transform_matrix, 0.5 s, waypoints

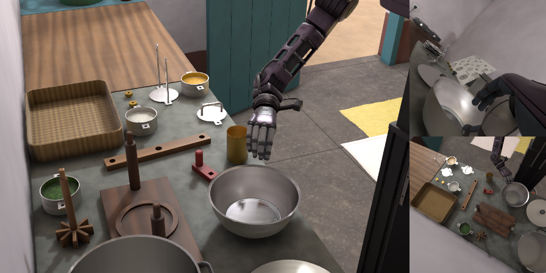R 256 -187 119, 35 46 -82, 49 65 58, 30, tips 13 18 104, 18 61 105, 3 61 105, -10 61 102, -23 63 92. Base. Camera 779 591 782, -36 -76 -55, -90 44 -1
matrix: -0.798 0.492 0.348 0.256 0.603 0.654 0.458 -0.187 -0.003 0.575 -0.818 0.119; gripper: 0.030; thumb: 0.013 0.018 0.104; index: 0.018 0.061 0.105; middle: 0.003 0.061 0.105; ring: -0.010 0.061 0.102; little: -0.023 0.063 0.092
base: 0.000 0.000 0.000

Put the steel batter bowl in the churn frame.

matrix: -0.798 0.492 0.348 0.266 0.603 0.654 0.458 -0.179 -0.002 0.575 -0.818 0.051
